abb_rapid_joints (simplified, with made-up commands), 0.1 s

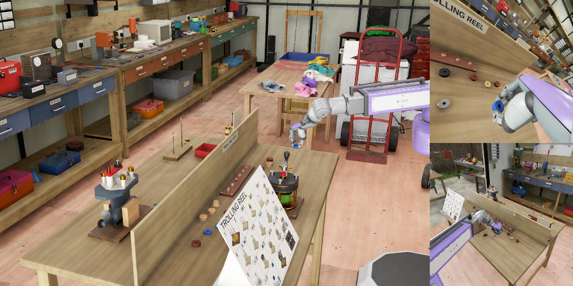R joints -24 84 48 -34 -66 67, 630 168 141, 0 -1 -100, 84 -55 0, 16, tips 15 33 121, 24 64 123, 6 64 122, -8 28 65, -17 31 57. Torso joints 701. Base. Camera 278 2129 907, 33 -87 -36, -93 -36 0
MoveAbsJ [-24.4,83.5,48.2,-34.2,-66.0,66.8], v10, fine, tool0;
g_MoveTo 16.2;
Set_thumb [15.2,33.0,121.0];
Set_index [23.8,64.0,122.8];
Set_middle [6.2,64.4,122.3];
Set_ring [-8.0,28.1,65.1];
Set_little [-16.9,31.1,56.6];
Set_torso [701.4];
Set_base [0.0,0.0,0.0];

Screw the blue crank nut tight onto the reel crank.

MoveAbsJ [-27.6,84.9,70.6,-31.6,-62.9,59.4], v1000, fine, tool0;
g_MoveTo 1.3;
Set_thumb [16.8,50.0,114.7];
Set_index [22.4,55.2,120.2];
Set_middle [5.6,55.1,118.7];
Set_ring [-8.1,28.1,63.8];
Set_little [-16.4,31.0,57.5];
